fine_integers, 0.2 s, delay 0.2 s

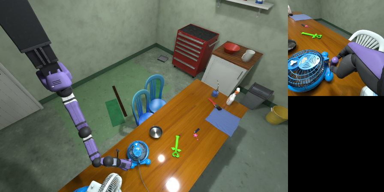R 631 98 972, -19 41 -89, 93 36 -3, 1, tips 16 31 121, 16 63 122, 7 32 70, -8 28 64, -17 31 56. Base. Camera 967 -40 2238, -48 44 -76, 68 73 0
63085,9785,97186,-15392,-22369,-3356,134,1562,3140,12100,1564,6300,12234,665,3246,6987,-803,2847,6445,-1688,3112,5623,0,0,0

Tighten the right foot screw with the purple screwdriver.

62943,9054,95598,-15295,-22177,-3414,0,2115,6842,10093,2367,2263,10325,660,3171,7031,-825,2859,6340,-1640,3112,5698,0,-1,0
